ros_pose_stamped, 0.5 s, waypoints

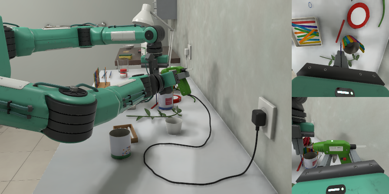R 735 241 181, 68 73 -3, 69 -62 37, 55. L 646 390 118, 0 -1 -100, 98 -21 0, 1. Base. Camera 636 -802 438, -3 95 -30, 100 2 -4
right_pose: {position: {x: 0.7345, y: 0.2411, z: 0.1815}, orientation: {x: -0.591, y: -0.406, z: -0.681, w: 0.152}}
right_gripper: {position: 0.0552}
left_pose: {position: {x: 0.6459, y: 0.3898, z: 0.1182}, orientation: {x: 0.778, y: 0.628, z: -0.003, w: 0.004}}
left_gripper: {position: 0.0007}
base: {forward: 0.0000, left: 0.0000, turn_left: 0.000}

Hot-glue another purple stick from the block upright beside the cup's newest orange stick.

right_pose: {position: {x: 0.7344, y: 0.2413, z: 0.1817}, orientation: {x: -0.590, y: -0.405, z: -0.682, w: 0.153}}
left_pose: {position: {x: 0.6519, y: 0.3909, z: 0.1168}, orientation: {x: 0.827, y: 0.562, z: -0.001, w: 0.002}}
left_gripper: {position: 0.0000}
base: {forward: 0.0001, left: -0.0001, turn_left: 0.000}
